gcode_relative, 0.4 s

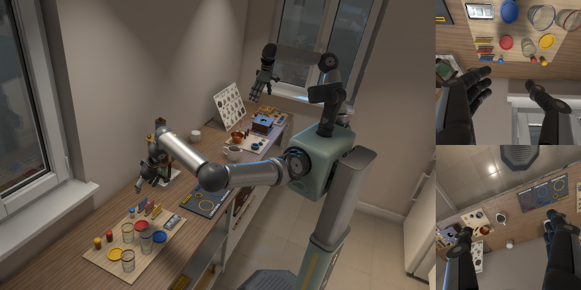R 526 -200 560, 0 0 -100, 0 100 0, 126, tips 0 -75 145, 23 74 147, 0 74 147, -23 74 147. L 551 572 303, 33 8 -94, -24 97 0, 60, tips 0 40 145, 23 -38 146, 0 -38 146, -23 -38 146. Base. Camera -376 1187 1198, 56 -65 -52, -72 -69 9

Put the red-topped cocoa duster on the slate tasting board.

T1 G91 G1 X-1.5 Y6.1 Z1.3 A-0.2 B0.0 C0.0 S126.1
T2 G91 G1 X-1.2 Y4.9 Z-2.0 A-0.2 B0.0 C0.0 S60.2
M100 (base) -13.6 87.9 -10.7
